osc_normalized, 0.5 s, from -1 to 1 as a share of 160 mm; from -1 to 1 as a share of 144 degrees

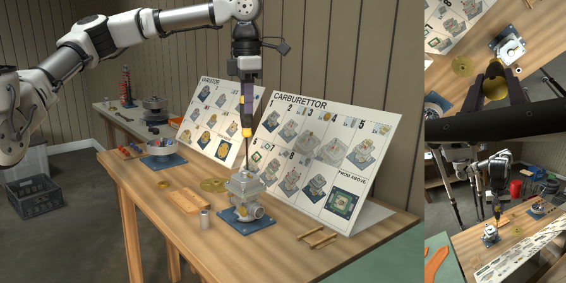R 767 40 280, 1 0 -100, -37 -93 -1, 31. Base. Camera 341 -644 462, 41 85 -32, 90 -44 -3

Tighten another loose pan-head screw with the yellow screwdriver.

[-0.001, 0.002, -0.029, -0.001, 0.000, 0.052, 0.61, 0.000, 0.000, 0.000]
